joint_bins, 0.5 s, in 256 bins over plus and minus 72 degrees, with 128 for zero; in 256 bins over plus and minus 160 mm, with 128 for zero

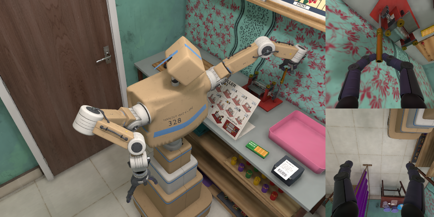R joints -13 134 16 133 -56 28 64, 274 -383 229, 0 0 -100, 0 100 0, 126, tips 0 -74 146, 0 74 147. L joints -29 137 -43 62 -50 44 123, 153 809 300, -32 38 -87, -72 -70 -4, 8, tips 0 12 145, 0 -13 146. Torso joints 502. Base. Camera 842 -670 1345, -59 42 -69, 60 80 -2

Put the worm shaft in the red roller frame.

128 128 128 128 128 128 128 255 128 128 128 128 128 128 124 117 138 135 130 110 137 0 128 128 128 128 128 128 128 128 128 128
